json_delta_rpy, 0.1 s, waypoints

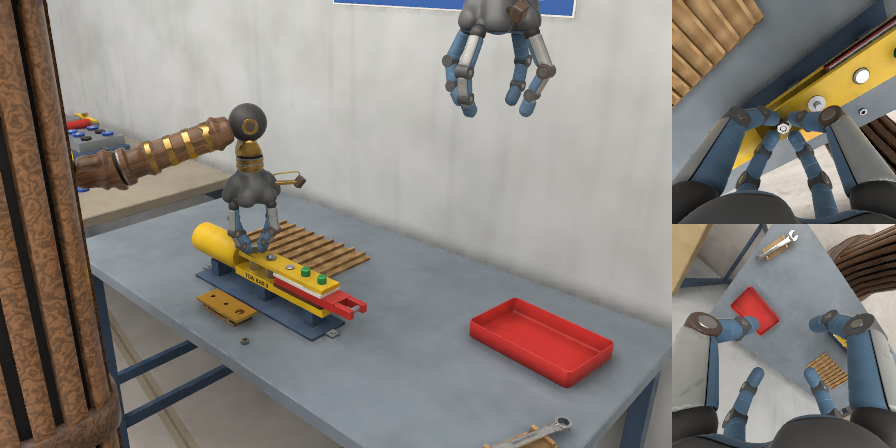R 569 -378 525, 0 0 -100, 0 100 0, 102, tips 0 -61 179, 61 0 179, 0 61 179, -61 0 179. L 472 151 135, 0 0 -100, 15 -99 0, 26, tips 0 23 179, 22 0 178, 0 -23 179, -23 0 179. Base. Camera -339 -927 735, 65 65 -38, 71 -71 0

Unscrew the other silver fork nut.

{"right": {"position": {"x": 0.2, "y": -0.3, "z": -0.1}, "rotation": {"roll": -0.1, "pitch": 0.0, "yaw": 0.0}, "thumb": {"thumb_x": 0.0, "thumb_y": 0.0, "thumb_z": 0.1}, "index": {"index_x": 0.0, "index_y": 0.0, "index_z": 0.3}, "middle": {"middle_x": 0.0, "middle_y": -0.1, "middle_z": 0.2}, "ring": {"ring_x": 0.1, "ring_y": 0.0, "ring_z": 0.2}}, "left": {"position": {"x": 0.1, "y": 1.0, "z": -0.4}, "rotation": {"roll": 0.0, "pitch": 0.1, "yaw": -26.5}, "grip": 0.14, "thumb": {"thumb_x": 0.0, "thumb_y": 0.7, "thumb_z": 0.2}, "index": {"index_x": 1.0, "index_y": 0.0, "index_z": 0.0}, "middle": {"middle_x": -0.2, "middle_y": -1.5, "middle_z": 0.1}, "ring": {"ring_x": -0.8, "ring_y": -0.3, "ring_z": 0.3}}, "base": {"forward": -0.4, "left": 0.2, "turn_left": 0.0}}
